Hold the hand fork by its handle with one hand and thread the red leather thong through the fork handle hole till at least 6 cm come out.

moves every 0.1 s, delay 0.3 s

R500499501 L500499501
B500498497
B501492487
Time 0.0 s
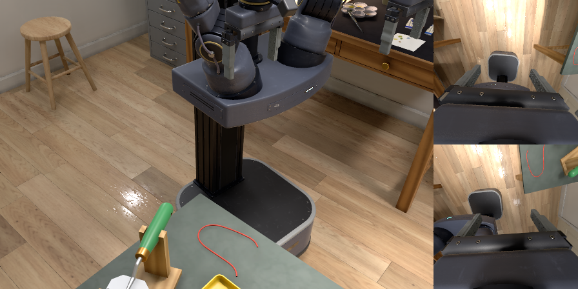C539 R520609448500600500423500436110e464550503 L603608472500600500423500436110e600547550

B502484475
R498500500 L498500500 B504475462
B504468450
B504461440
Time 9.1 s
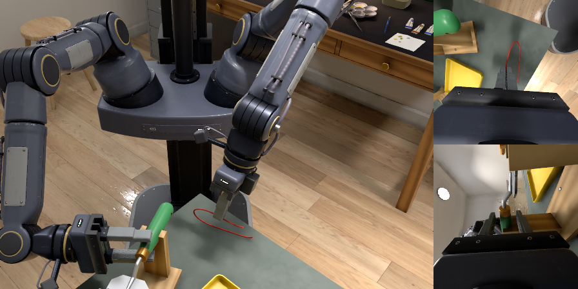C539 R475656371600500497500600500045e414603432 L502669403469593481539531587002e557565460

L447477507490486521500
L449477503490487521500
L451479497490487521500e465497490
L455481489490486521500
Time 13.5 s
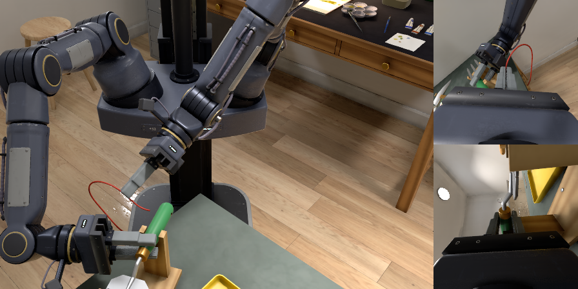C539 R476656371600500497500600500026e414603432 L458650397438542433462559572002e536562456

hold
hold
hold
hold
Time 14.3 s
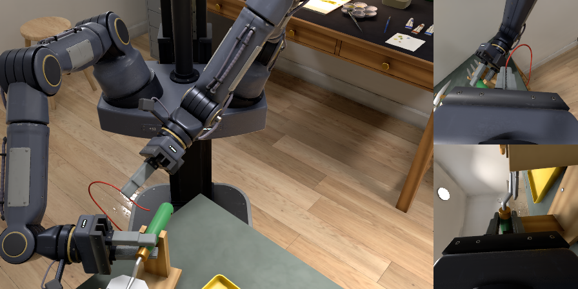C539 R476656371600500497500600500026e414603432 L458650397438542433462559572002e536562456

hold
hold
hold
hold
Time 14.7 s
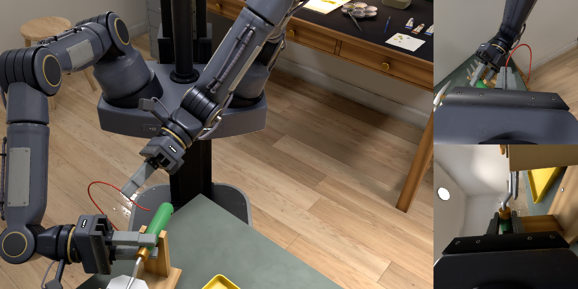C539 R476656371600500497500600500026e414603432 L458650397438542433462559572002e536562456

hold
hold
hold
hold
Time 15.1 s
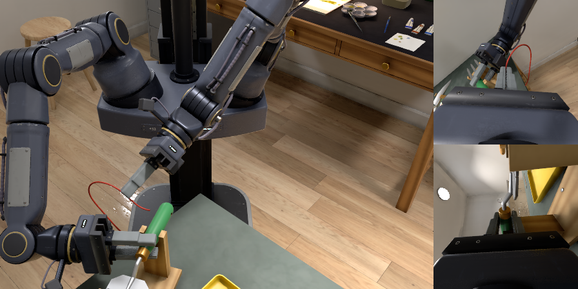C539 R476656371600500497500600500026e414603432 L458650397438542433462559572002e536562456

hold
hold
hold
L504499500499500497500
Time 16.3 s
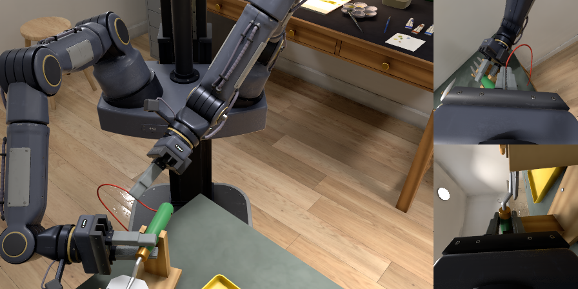C539 R476656371600500497500600500026e414603432 L463649396441544432466562570002e537560458

L506507499495499482500
L506506498494499481500
L505507499494499481500
L506506499494498481500
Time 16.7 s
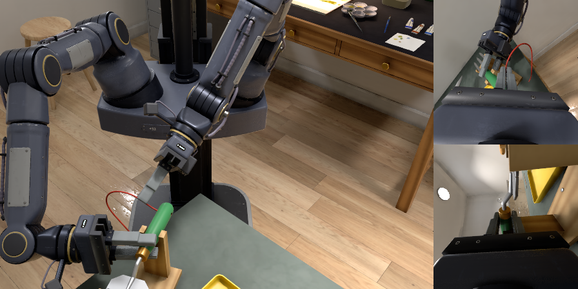C539 R476656371600500497500600500026e414603432 L467652394449549430477571566002e533558461

L507505498494498482500
L507503498495497485500
L506502499496497488500
L503500500497498493500
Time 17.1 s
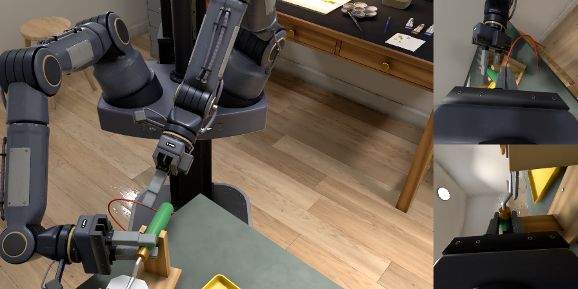C539 R476656371600500497500600500026e414603432 L469655393464555424496580560002e517554467

hold
hold
L501500501
L500500501500500500511
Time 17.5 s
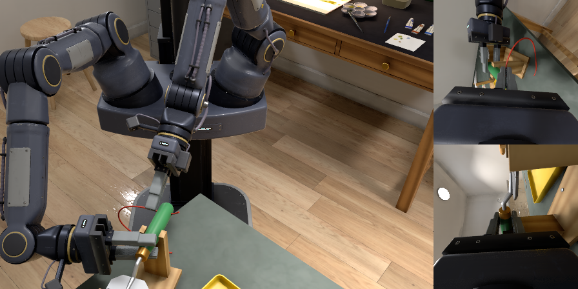C539 R476656371600500497500600500026e414603432 L471655393475555421507583555002e504554473

hold
L500499501
hold
hold
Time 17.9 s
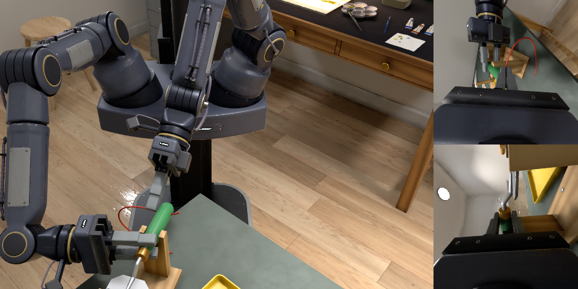C539 R476656371600500497500600500026e414603432 L471656393475555420507583555002e504554473

hold
L501498502500500500509
L502495507500501499500
L505491512
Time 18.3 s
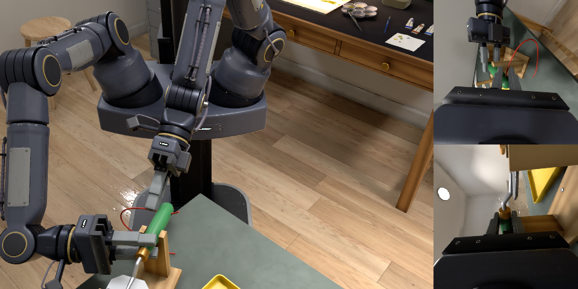C539 R476656371600500497500600500026e414603432 L471656393475555421507583555013e504554473

L513487516500501498500
L522486514500502497500
L529490505500502496500
L531498494500502496500
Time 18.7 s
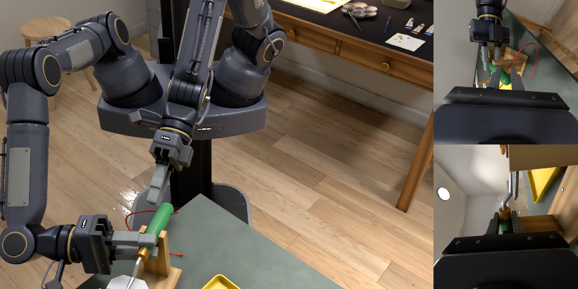C539 R476656371600500497500600500026e414603432 L472653396474555421508583555022e505553475

L522505487500502497500
L509509485500502498500e508509481
L500509486500501498500e500509483
L498507490e497507489
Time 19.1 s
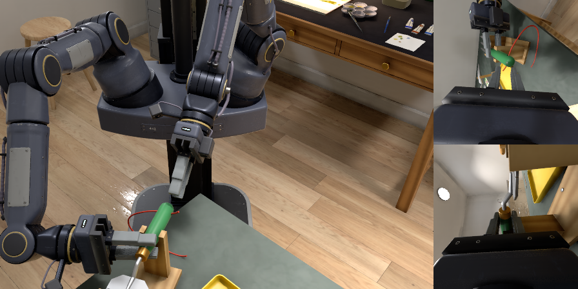C539 R476656371600500497500600500026e414603432 L484650396475557422514582555022e514549478

hold
hold
L500499501
hold
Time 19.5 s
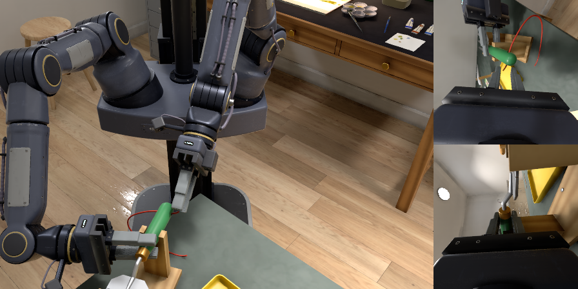C539 R476656371600500497500600500026e414603432 L484654391475558422517582555022e516552472

hold
L499502497500500500495
L498504494500500500492
L498505493
L498503494
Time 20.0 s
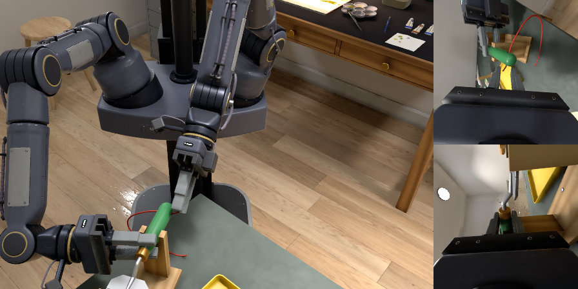C539 R476656371600500497500600500026e414603432 L484654391475557422517582555022e515552471

hold
hold
hold
L500499501499500499486
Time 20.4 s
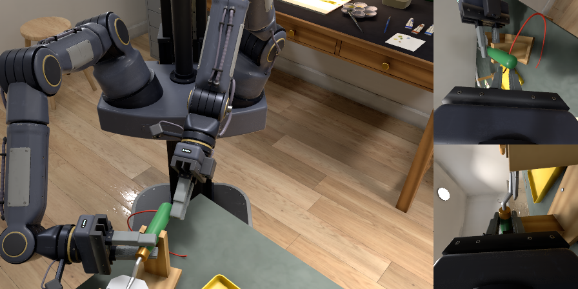C539 R476656371600500497500600500026e414603432 L483656388475558422517582555014e514554469

hold
L500500501500500500500
hold
hold
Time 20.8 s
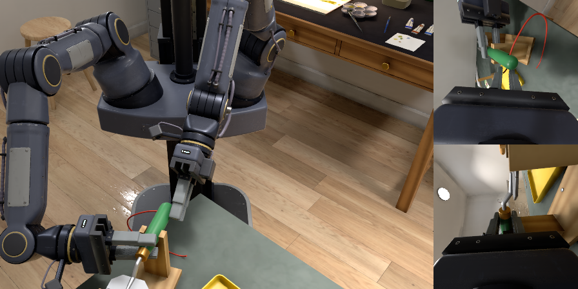C539 R476656371600500497500600500026e414603432 L483656387476557422517582555014e514554469

hold
hold
hold
L502499500
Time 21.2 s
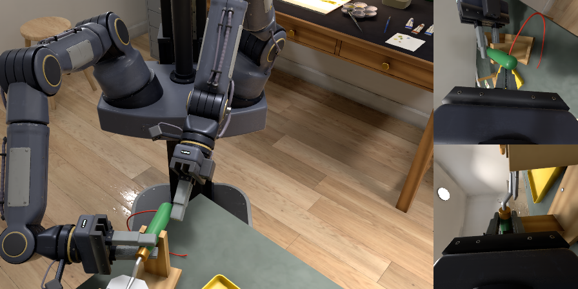C539 R476656371600500497500600500026e414603432 L483656387476558422517582555001e513554468

L505499499
L511499497
L517499496
L523499495
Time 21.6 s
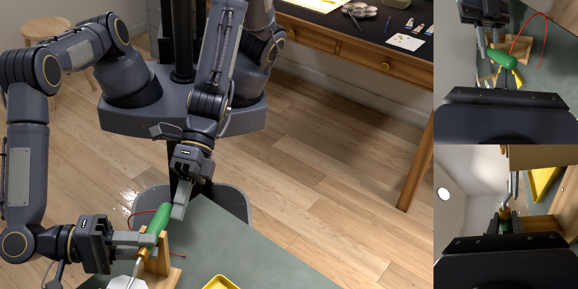C539 R476656371600500497500600500026e414603432 L483656387476558422517582555001e514554468

L525500494
L526499493
L525499493
L522499494
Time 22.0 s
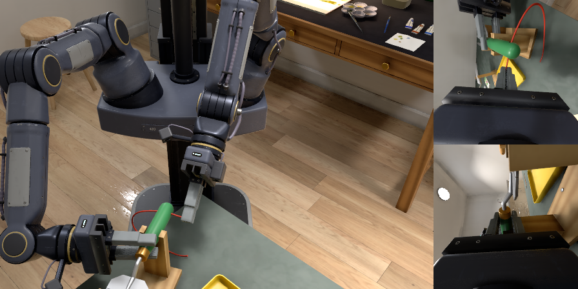C539 R476656371600500497500600500026e414603432 L489656385476557422517582555001e519554467

L517500496
L512500498
L506499499
hold
